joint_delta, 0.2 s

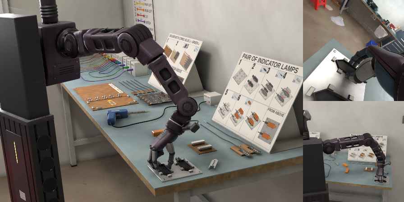R joints -2 101 -74 71 -53 64 -22, 40 -604 19, -1 -3 -100, -91 41 0, 21, tips 13 21 104, 20 54 105, 5 55 105, -8 35 47, -18 35 43. Torso joints 661. Base. Camera -876 -1655 615, 62 74 -26, 75 -66 -7

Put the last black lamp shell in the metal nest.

R500503499503501499499498t500499500i500501500m500501500r500499500l500500500 B500500500
